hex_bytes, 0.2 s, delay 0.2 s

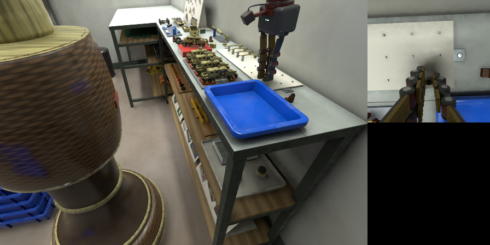R 248 235 523, 10 99 3, 23 0 -97, 12. Base. Camera 1052, -2 62 78, 100 4 0

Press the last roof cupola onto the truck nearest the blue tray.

6B975E705800800800F2A800800800
